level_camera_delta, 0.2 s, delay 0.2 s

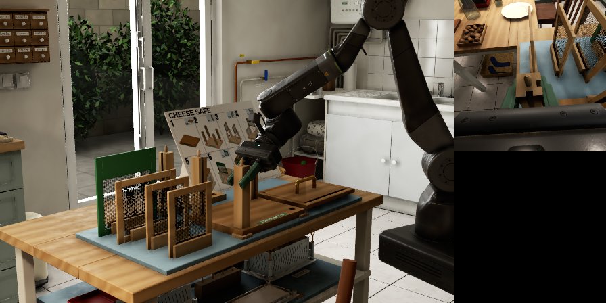R 25 381 1474, -57 57 -60, -73 0 69, 30. Base. Camera 535, 0 20 98, 100 0 0

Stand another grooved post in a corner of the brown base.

R500501500500500500522 B500500500
